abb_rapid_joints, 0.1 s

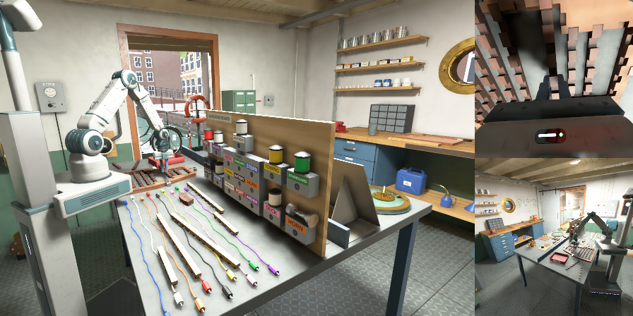R joints -13 40 -9 115 14 26 -69, 510 41 904, -1 0 -100, 89 -46 -1, 15. Torso joints 611. Base. Camera -473 -1106 1348, 82 51 -25, 53 -85 -2
MoveAbsJ [-12.7,40.1,-9.2,115.4,13.6,26.1,-69.2], vmax, fine, tool0;
g_MoveTo 15.3;
Set_torso [611.0];
Set_base [0.0,0.0,0.0];

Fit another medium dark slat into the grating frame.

MoveAbsJ [-12.3,40.6,-8.9,115.4,13.5,25.5,-69.7], vmax, fine, tool0;
g_MoveTo 0.4;
